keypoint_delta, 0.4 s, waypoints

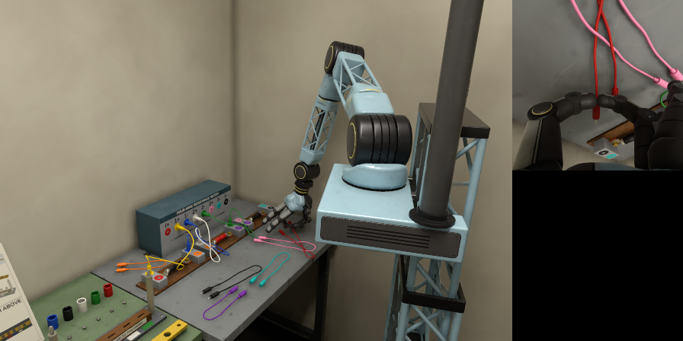R 165 801 1594, -17 98 9, -95 -14 -28, 0, tips 0 -13 158, 30 119 162, 0 9 160, -30 121 160. Base. Camera 832, 0 32 95, 100 -1 0

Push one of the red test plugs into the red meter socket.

R500495500500499500500499500t500506497i500499500m500490495r500497502 B500500500
